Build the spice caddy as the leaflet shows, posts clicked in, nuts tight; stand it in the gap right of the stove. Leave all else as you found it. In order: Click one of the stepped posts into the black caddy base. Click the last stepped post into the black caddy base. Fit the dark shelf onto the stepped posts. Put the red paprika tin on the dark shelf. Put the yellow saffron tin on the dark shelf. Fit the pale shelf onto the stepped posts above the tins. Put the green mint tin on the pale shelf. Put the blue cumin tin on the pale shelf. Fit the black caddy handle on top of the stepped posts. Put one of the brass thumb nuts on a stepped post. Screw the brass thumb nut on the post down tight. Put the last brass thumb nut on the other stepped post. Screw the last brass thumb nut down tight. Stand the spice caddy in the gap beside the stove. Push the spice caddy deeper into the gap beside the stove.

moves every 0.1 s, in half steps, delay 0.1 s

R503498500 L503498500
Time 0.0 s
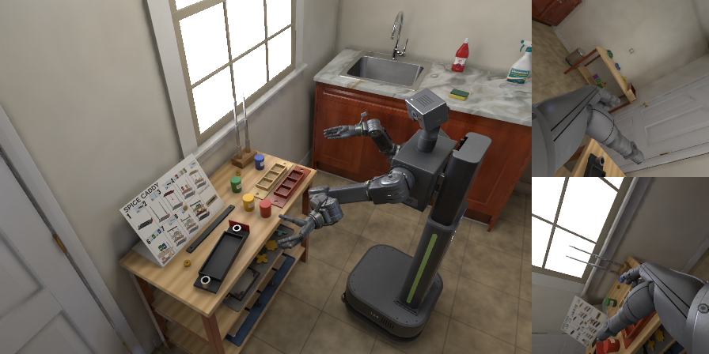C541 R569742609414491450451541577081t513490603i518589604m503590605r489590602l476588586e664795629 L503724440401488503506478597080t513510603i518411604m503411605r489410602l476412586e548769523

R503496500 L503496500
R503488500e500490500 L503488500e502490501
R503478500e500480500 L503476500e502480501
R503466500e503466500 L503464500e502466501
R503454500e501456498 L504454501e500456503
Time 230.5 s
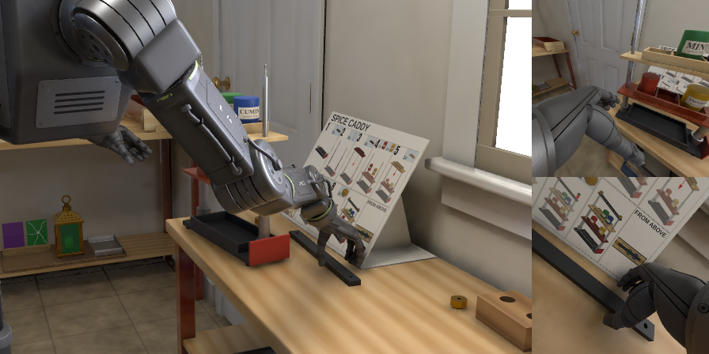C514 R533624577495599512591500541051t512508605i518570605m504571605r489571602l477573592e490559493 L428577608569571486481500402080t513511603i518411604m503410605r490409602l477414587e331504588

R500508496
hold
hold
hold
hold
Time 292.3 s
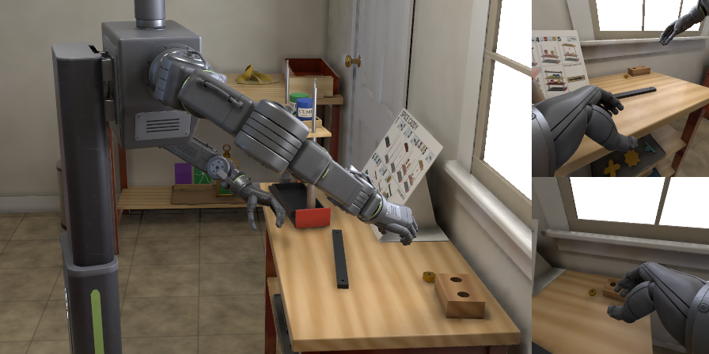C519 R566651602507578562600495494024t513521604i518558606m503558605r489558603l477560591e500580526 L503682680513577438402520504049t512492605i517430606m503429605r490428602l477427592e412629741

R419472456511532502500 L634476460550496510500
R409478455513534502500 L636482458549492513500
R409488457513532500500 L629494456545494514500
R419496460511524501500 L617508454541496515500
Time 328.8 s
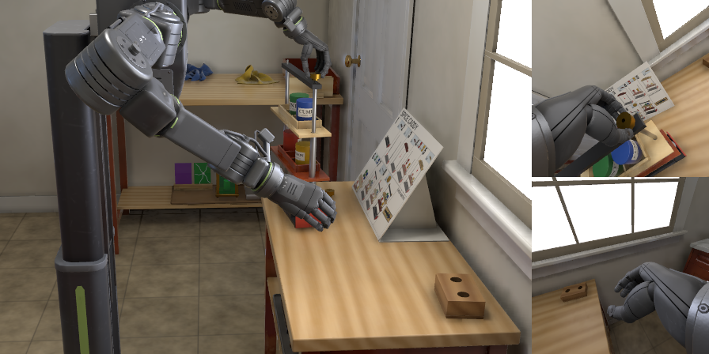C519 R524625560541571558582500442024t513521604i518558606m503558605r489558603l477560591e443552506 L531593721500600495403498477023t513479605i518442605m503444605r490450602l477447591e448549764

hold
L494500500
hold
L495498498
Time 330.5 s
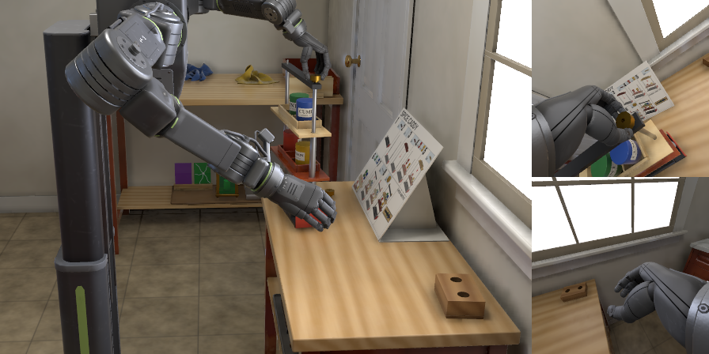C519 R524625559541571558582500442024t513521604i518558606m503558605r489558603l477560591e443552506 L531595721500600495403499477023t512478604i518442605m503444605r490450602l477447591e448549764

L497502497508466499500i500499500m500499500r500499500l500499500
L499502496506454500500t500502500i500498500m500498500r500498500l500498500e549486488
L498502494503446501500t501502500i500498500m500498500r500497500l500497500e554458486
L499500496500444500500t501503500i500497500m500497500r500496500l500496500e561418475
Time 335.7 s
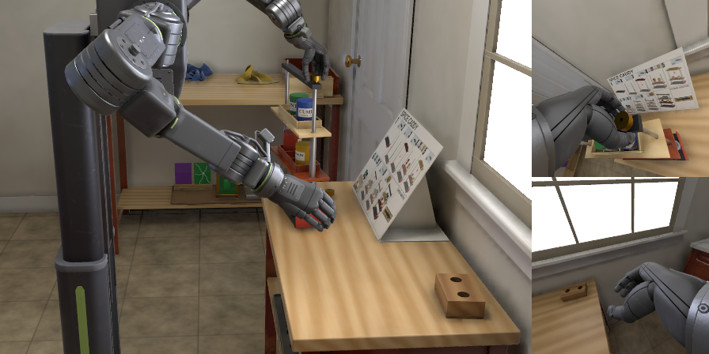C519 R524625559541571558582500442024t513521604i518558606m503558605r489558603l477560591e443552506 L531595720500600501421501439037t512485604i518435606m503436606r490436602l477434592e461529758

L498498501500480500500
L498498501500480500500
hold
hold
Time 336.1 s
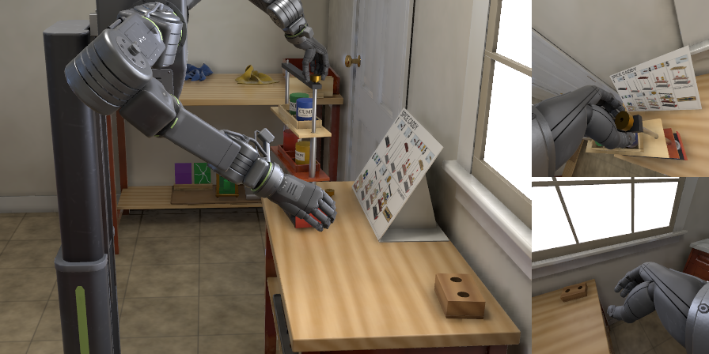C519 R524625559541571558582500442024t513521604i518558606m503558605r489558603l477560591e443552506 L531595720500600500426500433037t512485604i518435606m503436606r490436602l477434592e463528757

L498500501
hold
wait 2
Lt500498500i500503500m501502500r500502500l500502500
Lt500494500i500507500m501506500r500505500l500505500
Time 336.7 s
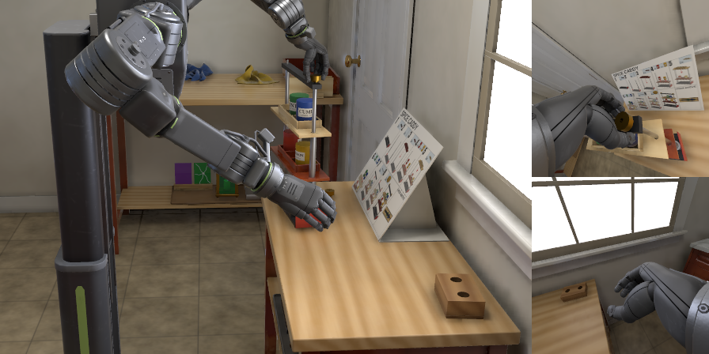C519 R524625559541571558582500442024t513521604i518558606m503558605r489558603l477560591e443552506 L531595720500600500427500432037t512485604i518435606m503436606r490436602l477434592e464528757

Lr500505500
Lt500495500i500506500m500506500r500505500l500505500
Lt500496500i500503500r500505500l500504500
Lt501494499i500506499m500502499r500507500l500507500
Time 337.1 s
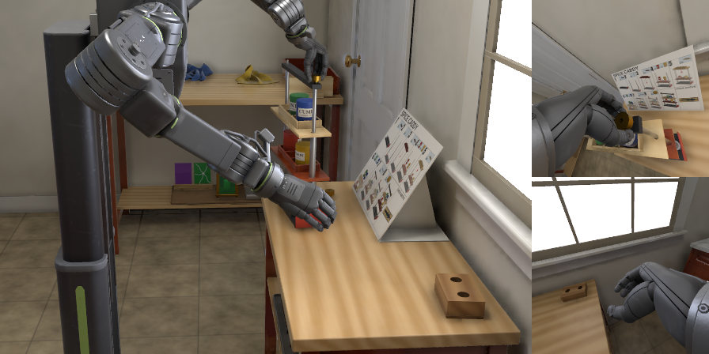C519 R524625559541571558582500442024t513521604i518558606m503558605r489558603l477560591e443552506 L531595720500600500427500432026t512481605i518441606m504442606r490442602l477440592e464528757

Lt501485496i499510497m500503498
Lt502477492i499514495m500506497
hold
L498498501500508500500t503477492i499515495m500507498r500502500l500502500
L498496501500520500500t503480494i499515496
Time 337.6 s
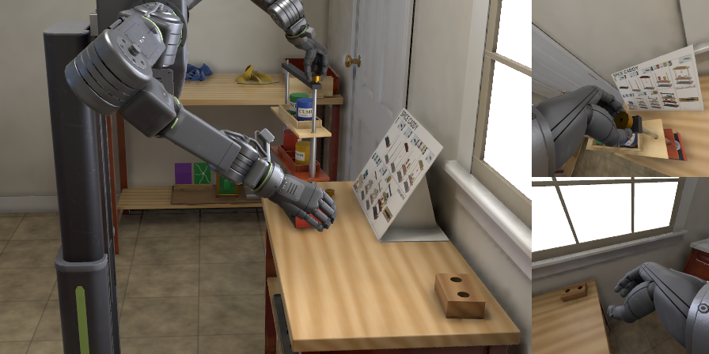C519 R524625559541571558582500442024t513521604i518558606m503558605r489558603l477560591e443552506 L531595720500600500427500432022t512478604i518442605m503443605r490448602l477446592e463528757

L498496501499520498500t503485496i499512497m501505499
Lt502486496m501504499
Lt501488497i500510498
L497498499500502500500t500489497i500509498m500503499
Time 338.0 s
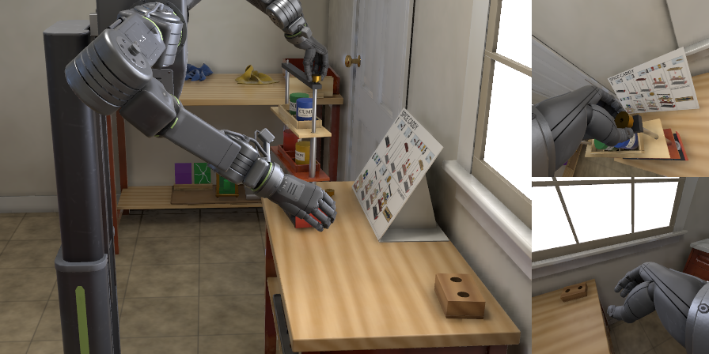C519 R524625560541571558582500442024t513521604i518558606m503558605r489558603l477560591e443552506 L531595721501600500421501438023t513479604i517442606m503444605r490449602l477447592e461530758

Lt499490498
Lt499491498i500508498m500502499
Lt500495499i500505499m500501500
Lt500499500i500501500m500501500
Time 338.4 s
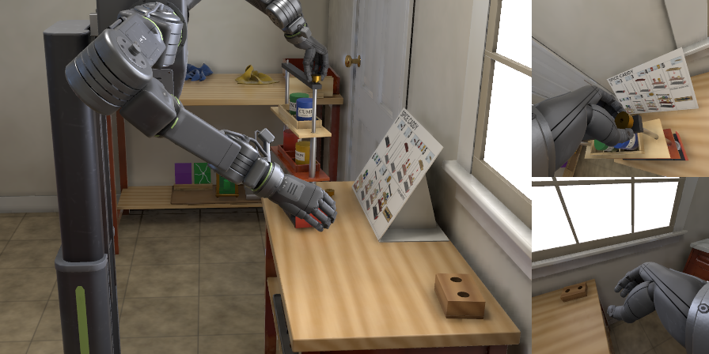C519 R524625560541571558582500442024t513521604i518558606m503558605r489558603l477560591e443552506 L531595721501600500421501439023t513479604i518442606m503444605r490449602l477448592e461530758

Lt501500500i500499500m500499500r500499500l500499500
Lt500501500i500498500m500499500r500498500l500498500
Lt500502500i500498500m500498500r500497500l500497500
Lt500503500i500498500m500497500r500497500l500497500
Lt500505500i500495500m500494500r500491500l500490500
Lr500489500l500489500
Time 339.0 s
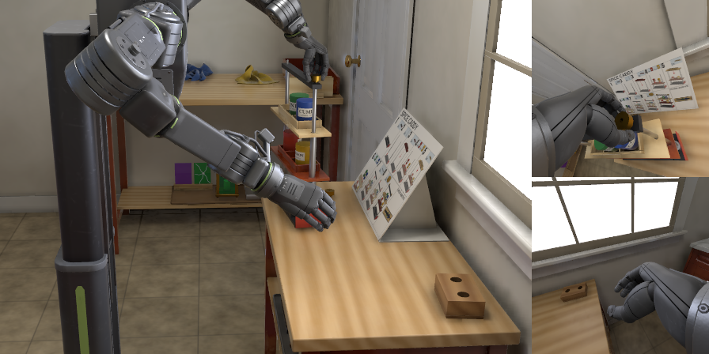C519 R524625559541571558582500442024t513521604i518558606m503558605r489558603l477560591e443552506 L531595720501600500421501439030t513482605i518439606m503440606r490446602l477444592e461530758

Li500498500
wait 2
Li500500499l499500500
L498498501500496500500
L498498501500486500500
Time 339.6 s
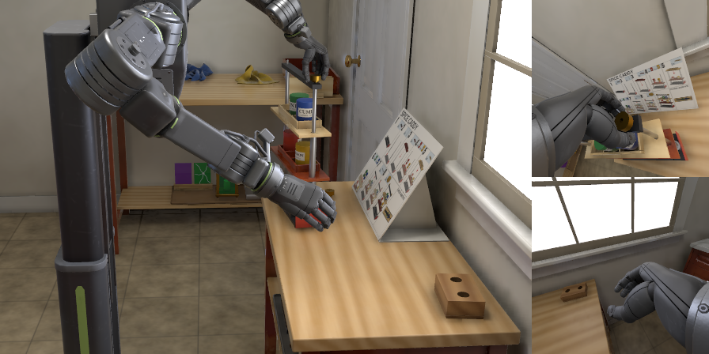C519 R524625559541571558582500442024t513521604i518558606m503558605r489558603l477560591e443552506 L531595720501600500421501439037t513486605i518436606m503436606r490436602l477434592e461530758

L498498501500478500500
hold
hold
L498500501
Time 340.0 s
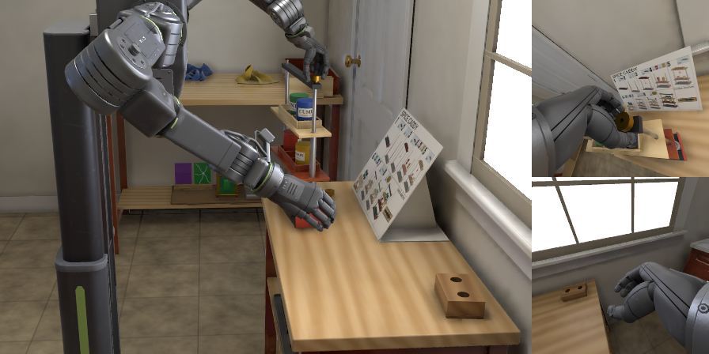C519 R524625559541571558582500442024t513521604i518558606m503558605r489558603l477560591e443552506 L531595720500600500426500432038t513486605i518436605m503436606r490436602l477434592e463529757

hold
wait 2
Lt500498500i500501500m500503500r500502500l500502500
Lt500495500i500505500m500506500r500505500l500505500
Lt500495500r500505500l500505500
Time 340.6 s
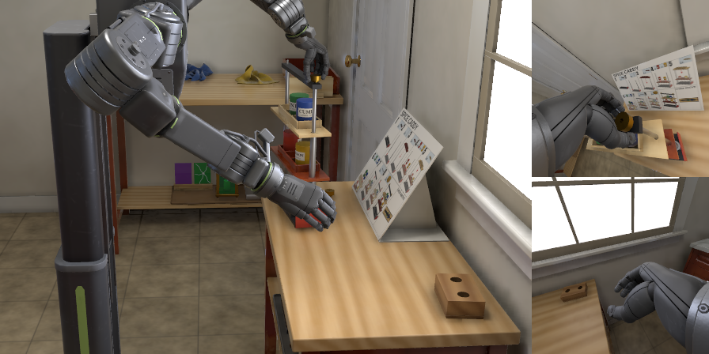C519 R524625559541571558582500442024t513521604i518558606m503558605r489558603l477560591e443552506 L531595720500600500427500431037t513486605i518436605m503436606r490436602l477434592e463528757

Lt500495500i500504500m500506500r500506500l500505500
Lt499495500i500504500l500504500
Li500504500r500503500
Lt500493498m500502498r500504500l500505500
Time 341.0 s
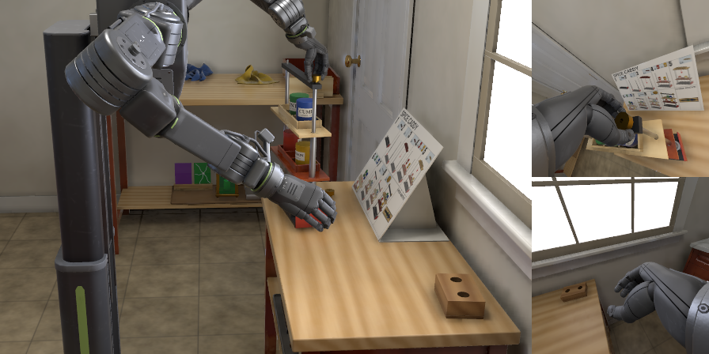C519 R524625559541571558582500442024t513521604i518558606m503558605r489558603l477560591e443552506 L531595720500600500427501432026t513481605i518441605m503443606r490443602l477441592e463528757

Lt501484495i499507498m501505497
Lt502477492i499511497m501507497
L498498501500508500500t501483495i499508498m501505499
L498498501500520500500t501486496i500507498m500505499
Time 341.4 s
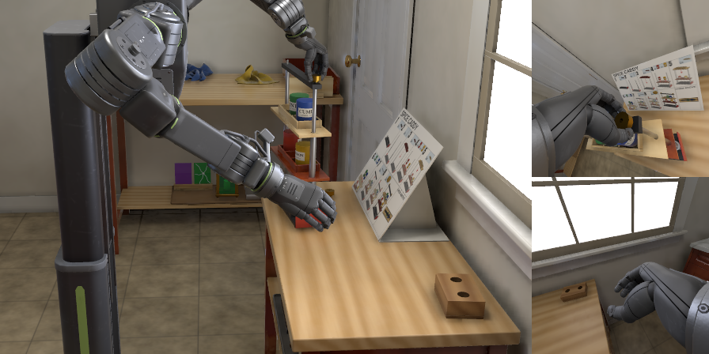C519 R524625559541571558582500442024t513521604i518558606m503558605r489558603l477560591e443552506 L531595720500600500427500431023t513478604i518442605m503443605r490446602l477445592e464528757

L498498501500520500500
hold
L498498501
hold
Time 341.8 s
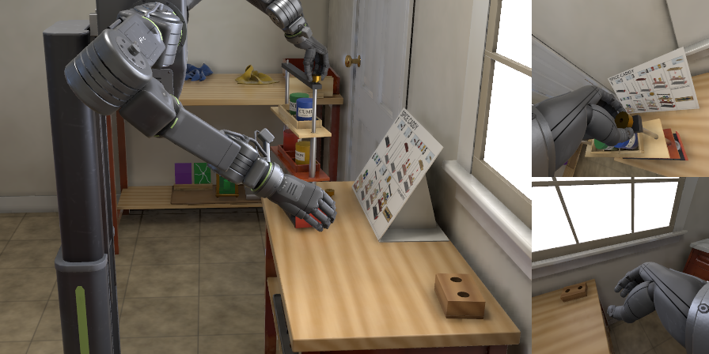C519 R524625560541571558582500442024t513521604i518558606m503558605r489558603l477560591e443552506 L531595720500600500421500439023t514478604i518442605m503443605r490447602l477446592e461530758

hold
Lt500488497i499506499m501504499
Lt500495499i500503500m500502500
Lt500501500i500499500m500499500
L498498501t500501500r500499500l500499500
Lt500501500i500498500m500498500r500497500l500497500
Lt500502500i500498500m500497500r500496500l500496500
Lt500504500i500495500m500495500r500494500l500494500
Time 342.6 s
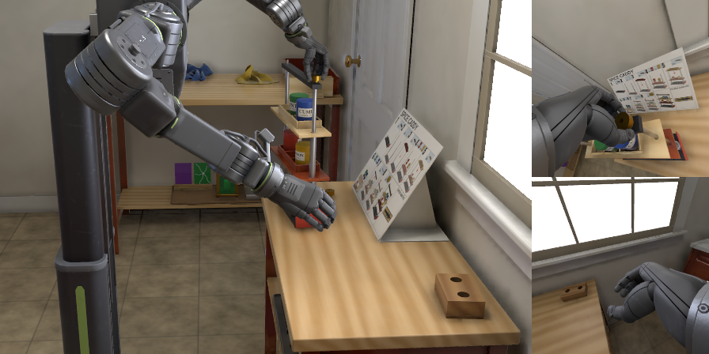C519 R524625559541571558582500442024t513521604i518558606m503558605r489558603l477560591e443552506 L531595720500600500421500439027t514481605i518440605m503442606r490446602l477444592e461530758

Lt499505500i500496500m500495500r500491500l500491500
Li500498500
Lt499502500
hold
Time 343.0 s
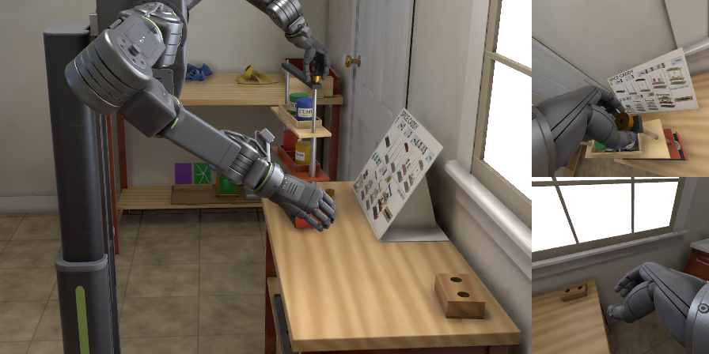C519 R524625559541571558582500442024t513521604i518558606m503558605r489558603l477560591e443552506 L531595720500600500421500439036t513485605i518436605m503437606r490437602l477435592e461530758

L498500501500492500500
L498500501500482500500
L498498501500480500500
L498498501
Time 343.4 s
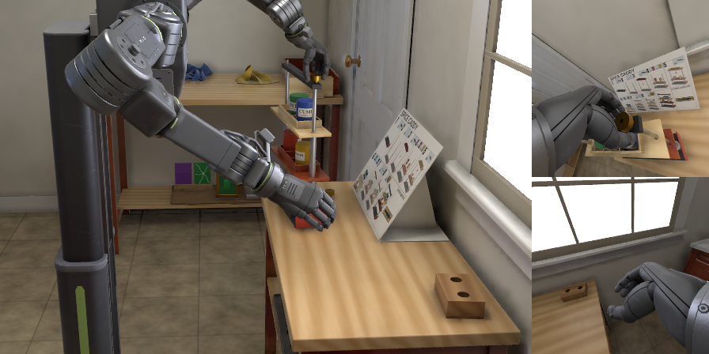C519 R524625559541571558582500442024t513521604i518558606m503558605r489558603l477560591e443552506 L531595720500600500423500436037t513486605i518436605m503436606r490435602l477434592e462530758

hold
hold
hold
hold
Lt500497500i500502500m501503500r500502500l500502500
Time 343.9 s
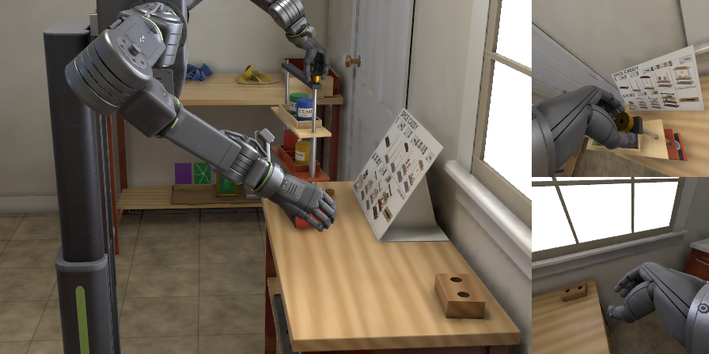C519 R524625559541571558582500442024t513521604i518558606m503558605r489558603l477560591e443552506 L531595721500600500427500431037t513486605i518436605m503436606r490435602l477434592e463529757

Lt500494500i500505500m501506500r500505500l500505500
Lr500506500l500505500
Lt500495500i500505500m500506500r500506500l500505500
Lt500496500i500505500r500505500l500504500
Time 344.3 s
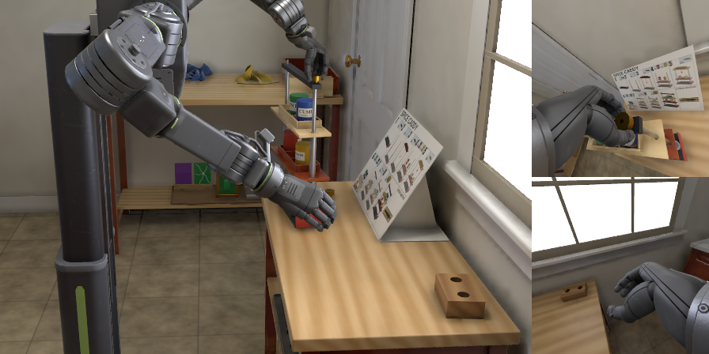C519 R524625559541571558582500442024t513521604i518558606m503558605r489558603l477560591e443552506 L531595720500600500427500432027t513481605i518441605m504442606r490440602l477439592e463529757

Lt500494499i500503499m500502499r500506500l500506500
Lt501485496i499507498m500503498
Lt502477492i499511496m500506497
Lt502479493i499510497m500505498
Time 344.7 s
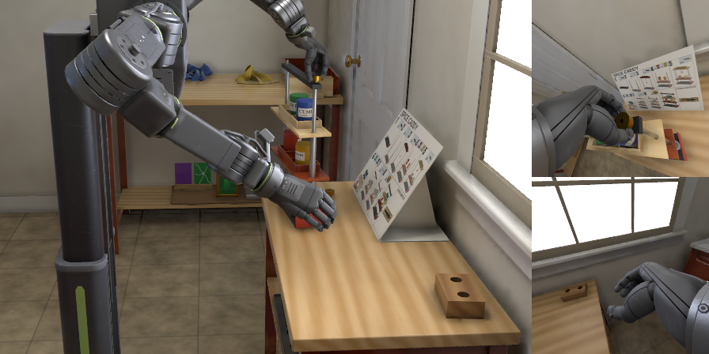C519 R524625559541571558582500442024t513521604i518558606m503558605r489558603l477560591e443552506 L531595720500600500427500432023t513478604i518442605m503443605r490447602l477445592e463529757

L498498501499508498500t501486496i500508498m500504499
L499498503499520498500t501486496
L499498503500520500500
L499498503500514500500t500484495i499509498
Lt500482494i499510497m501505498
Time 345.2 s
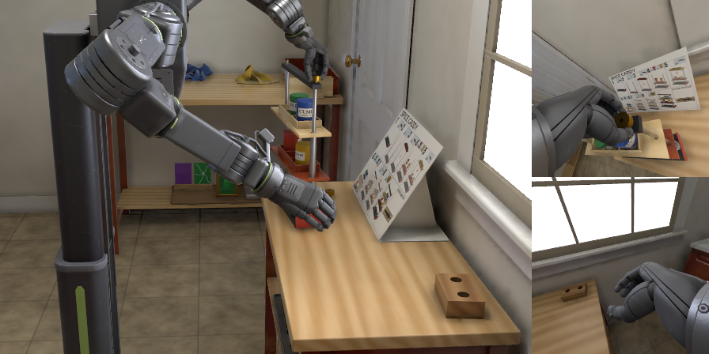C519 R524625559541571558582500442024t513521604i518558606m503558605r489558603l477560591e443552506 L531595720501600500422500437023t514478604i518442605m503443605r490447602l477445592e461530758

Lt500479493i499512497m501506498
L498498501
hold
Lt500487497i500507499m500503499
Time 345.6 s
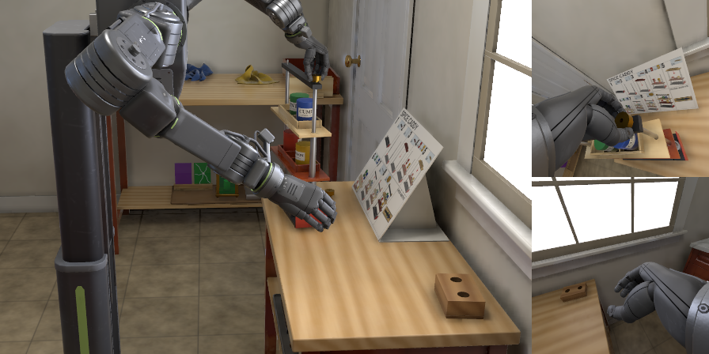C519 R524625559541571558582500442024t513521604i518558606m503558605r489558603l477560591e443552506 L531595720500600500421500439022t513478604i518442605m504444605r490447602l477445592e461531759

Lt500498500i500501500m500501500
Lt500501500i500499500m500499500r500499500l500499500
Lt500501500i500498500m500498500r500498500l500498500
Lt500501500i500498500m500498500r500497500l500497500
Lt500502500i500497500m500497500r500497500l500497500
Lt500505500i500495500m500494500r500492500l500491500
Li500497500r500491500l500491500
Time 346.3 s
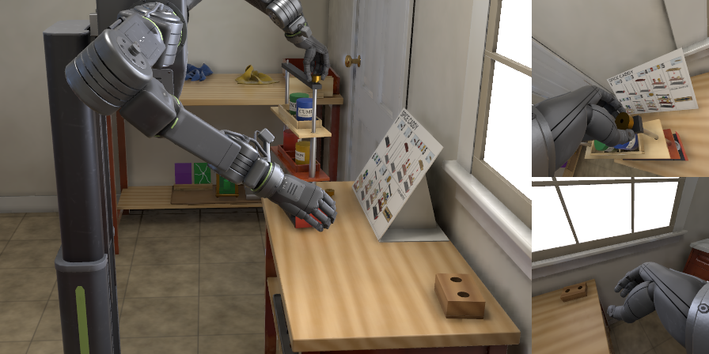C519 R524625559541571558582500442024t513521604i518558606m503558605r489558603l477560591e443552506 L531595720500600500421500439030t513482605i518439605m503440605r490444602l477442592e461531759

hold
hold
L498500501500496500500t499500500
L498500501500486500500e516486490
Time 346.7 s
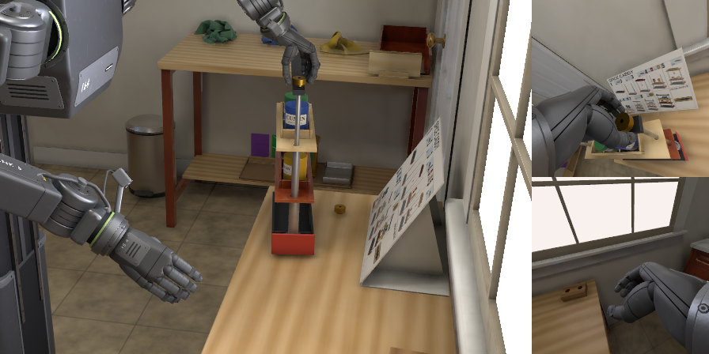C524 R477649492554571546565500424024t513521604i518558606m503558605r489558603l477560591e385576460 L524619646500600500408500461037t513486605i518436605m503436605r490436602l477434592e465555700

L498498501500478500500
L498498501
hold
hold
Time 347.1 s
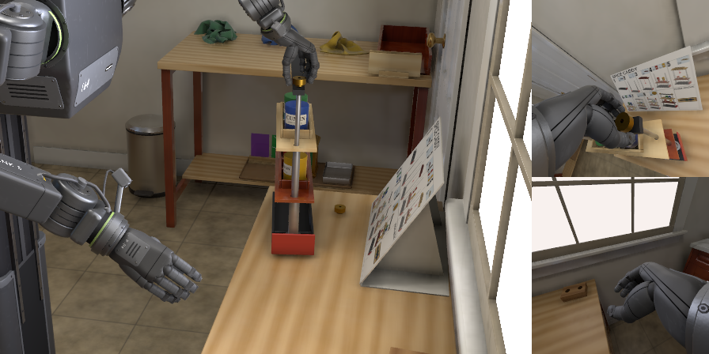C524 R477649492554571546565500424024t513521604i518558606m503558605r489558603l477560591e385576460 L524619646500600500412500453037t512485605i518436605m503436605r490435602l477434592e467553698

hold
hold
hold
Lt500495500i500505500m500505500r500505500l500504500
Lt500494500r500506500l500505500
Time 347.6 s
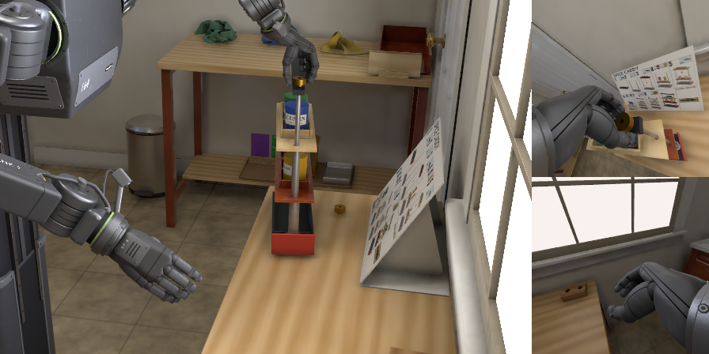C524 R477649492554571546565500424024t513521604i518558606m503558605r489558603l477560591e385576460 L524619646500600500412500452037t512485605i518436605m503436605r490436602l477434592e467553698

Li500506500m500505500r500506500l500505500
Lt500495500i500505500m500505500r500505500l500505500
Lt501495499i500502499m500501499r500505500l500506500
Lt501487497i499506498m500502499
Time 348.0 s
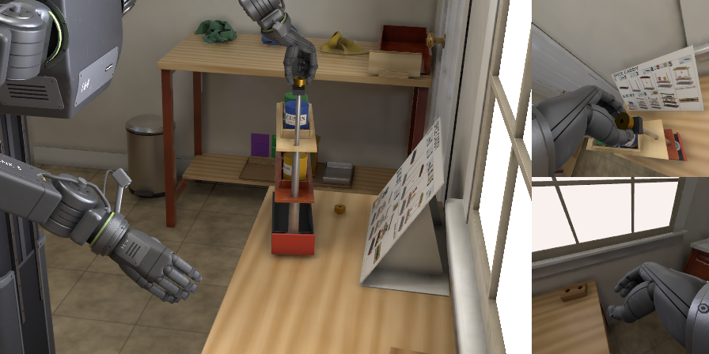C524 R477649491554571546565500424024t513521604i518558606m503558605r489558603l477560591e385576460 L524619646500600500412500452026t512481605i518442606m503442605r490443602l477440592e467553698

Lt502480494i499510497m500503498
Lt502480494i499511497
L498498501500504500500t502479493i500512497m500504499
L499498503500514500500
L499498503500520500500t502478492i499515496m500506498r500502500l500502500
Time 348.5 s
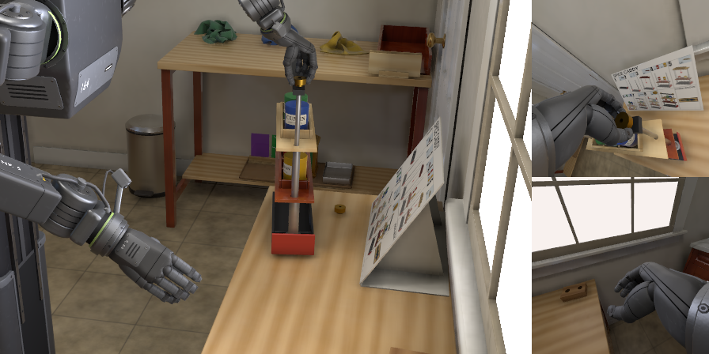C524 R477649491554571546565500424024t513521604i518558606m503558605r489558603l477560591e385576460 L524619645500600500412500452023t513478604i518442605m503443604r490446602l477444592e467553698

L499498503499518498500
hold
L497498502500504500500
hold
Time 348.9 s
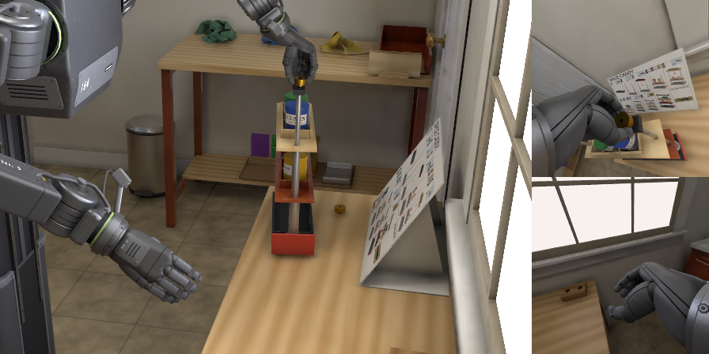C524 R477649491554571546565500424024t513521604i518558606m503558605r489558603l477560591e385576460 L524619646501600500408501461022t513478604i517442605m503444604r490448602l477446592e465555700

hold
L499498503t500482494i500512497m501504499
Lt500492498i500505499m500502500
Lt500501500i500499500m500499500
Lr500499500l500499500
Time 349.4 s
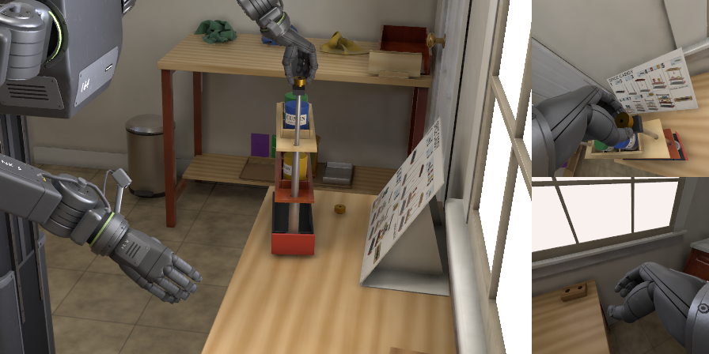C524 R477649491554571546565500424024t513521604i518558606m503558605r489558603l477560591e385576460 L524619646500600500408500461024t513479604i518441605m503443605r490448602l477446592e465555700

L498500501t500501500i500498500m500498500r500497500l500497500
Lt500501500i500498500m500497500r500496500l500496500
Lt500504500i500495500m500495500r500494500l500494500
Lt500506500m500495500r500490500l500490500
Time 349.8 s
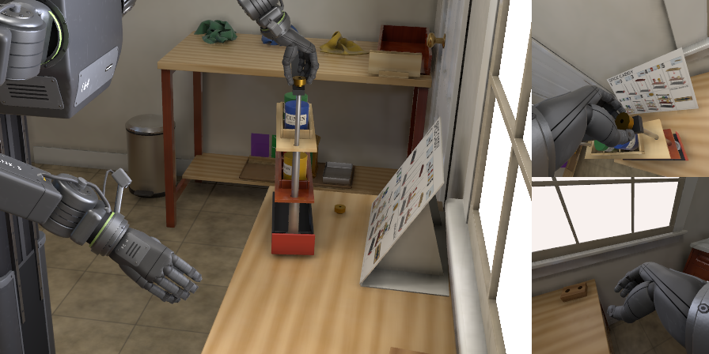C524 R477649491554571546565500424024t513521604i518558606m503558605r489558603l477560591e385576460 L524619646500600500408500461029t513481605i518439606m503441605r490444602l477443592e465555700

Lt499504500l500492500
hold
hold
L497498502500490500500
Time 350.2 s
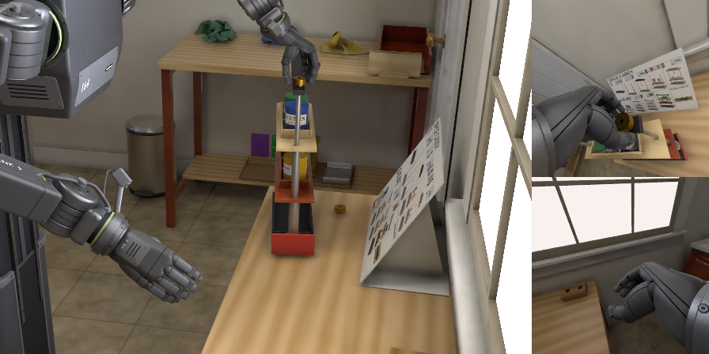C524 R477649492554571546565500424024t513521604i518558606m503558605r489558603l477560591e385576460 L524619646500600500408500461037t513486605i518436606m503437605r490436602l477434592e465555700

L497498502500480500500m501499501
L498498501500478500500
hold
hold
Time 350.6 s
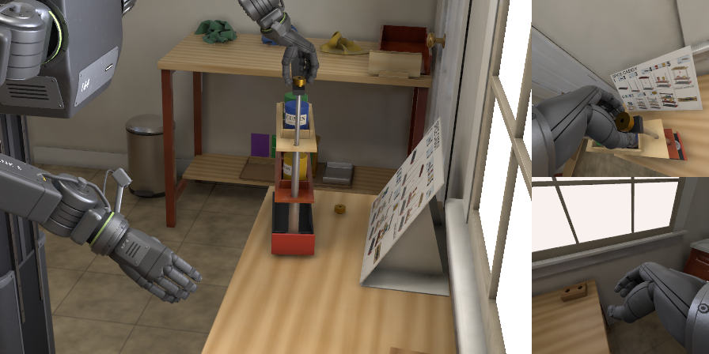C524 R477649492554571546565500424024t513521604i518558606m503558605r489558603l477560591e385576460 L524619646500600500412500453038t512486605i518436606m504436606r490435602l477434592e467554699

hold
hold
L497500502
hold
L497500502
L497500502
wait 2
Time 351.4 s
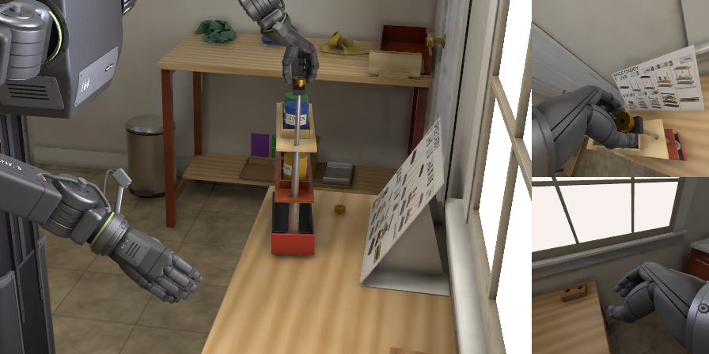C524 R477649491554571546565500424024t513521604i518558606m503558605r489558603l477560591e385576460 L524619646500600500413500451038t512486605i518436606m504436606r490435602l477434592e467553698

Lt500495500i500505500m500505500r500505500l500504500
L498500501m500506500l500505500
Lt500495500i500506500m500506500r500506500
Lt500495500i500505500m500505500r500505500l500505500
Lt500496500i500504500l500504500
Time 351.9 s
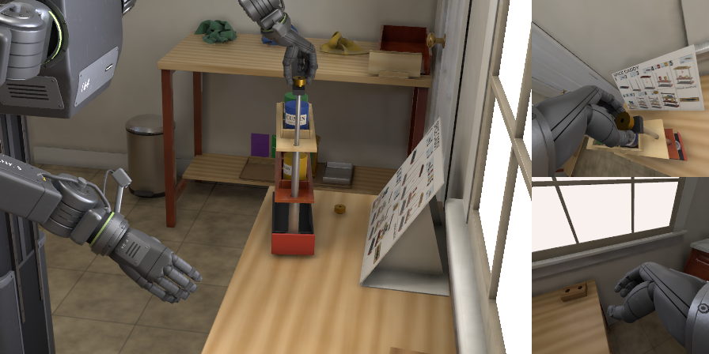C524 R477649492554571546565500424024t513521604i518558606m503558605r489558603l477560591e385576460 L524619646500600500413500451028t513482605i518441606m504441606r490440602l477438592e467554698

Lt500497499m500501499r500506500l500506500
Lt501488497i500507498m500502499l500505500
Lt502480494i500511497m500505498
L498498501500504500500t502477493i499513496
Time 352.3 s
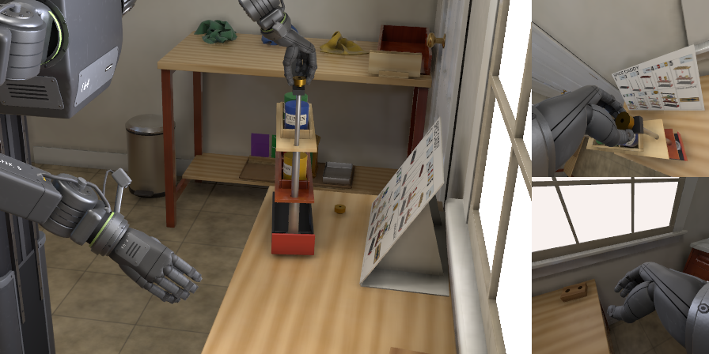C524 R477649492554571546565500424024t513521604i518558606m503558605r489558603l477560591e385576460 L524619646500600500413500451024t513480604i518442606m504444605r490447603l477445592e467554698

L498498501500516500500t502477492i499515495m500506498l500501500
L498498501499522498500t502477492m500507498r500502500l500502500e481506515
L498498501499518498500t502478493i500515496m500506498
Lt502480493i500513496
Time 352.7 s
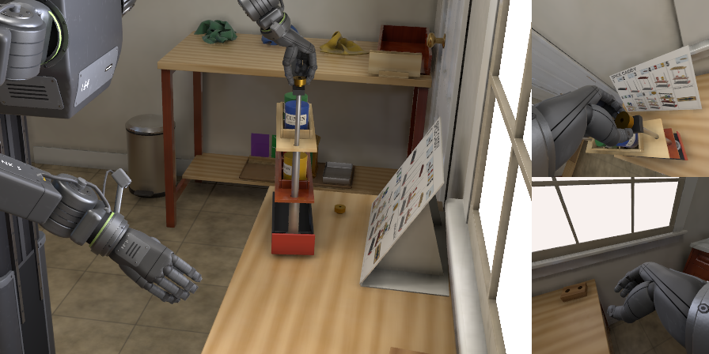C524 R477649491554571546565500424024t513521604i518558606m503558605r489558603l477560591e385576460 L524620646500600500410500457022t513478604i517442605m503445605r490448602l477447592e466554700

L498498501500504500500t501483495i500511497m500504498
Lt501487497i499510498m500503499
Lt501489497i499508498
Lt500491498i500507498m500502499
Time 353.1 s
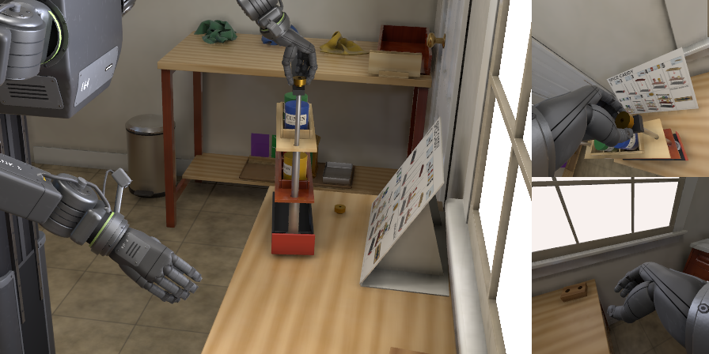C524 R477649491554571546565500424024t513521604i518558606m503558605r489558603l477560591e385576460 L524619646501600500408500461023t513479604i517442606m503445605r490450602l477448592e465554700

Lt500496499i500503499m500501499
Lt500499500i501500500m500499500
Lt500501500i500499500r500499500l500499500
Lt500501500i500498500m500498500r500497500l500497500
Lt500502500i500497500m500497500r500496500l500496500
Lt500504500i500496500m500495500r500494500l500494500
Lt500505500i500496500m500494500r500489500l500489500
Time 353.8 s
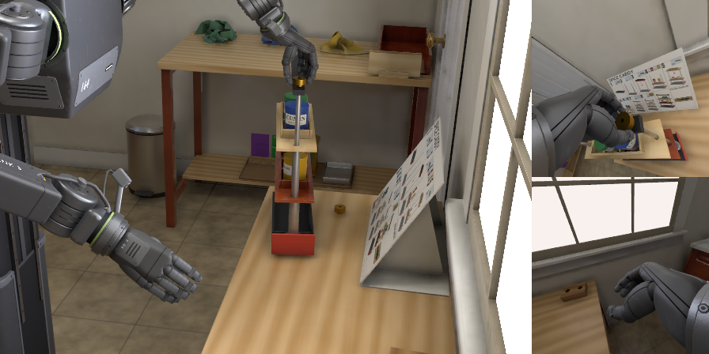C524 R477649491554571546565500424024t513521604i518558606m503558605r489558603l477560591e385576460 L524619646501600500408500461029t512482605i518439606m503442605r490446602l477445592e465554700

Lt500503500m500495500r500490500l500490500
hold
hold
hold
hold
